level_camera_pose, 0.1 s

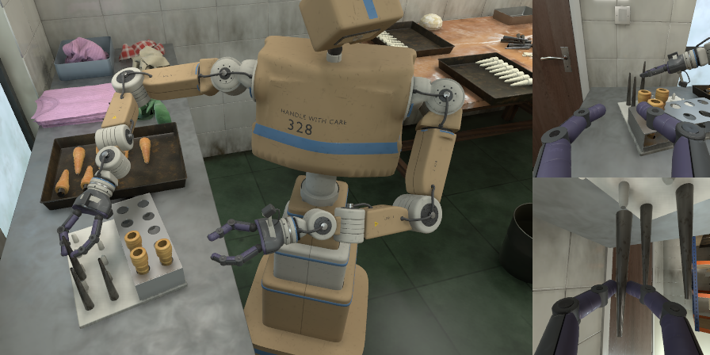R -445 715 607, -26 42 -87, 96 0 -28, 7, tips 0 -12 146, 0 12 146. L -108 675 588, -97 7 -22, -22 -5 97, 37, tips 0 27 146, 0 -26 146. Base. Camera 863, 0 63 77, 100 0 0
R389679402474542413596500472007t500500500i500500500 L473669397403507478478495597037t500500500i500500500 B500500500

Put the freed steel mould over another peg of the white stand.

R389682402475542413596499472000t500506498i500491496
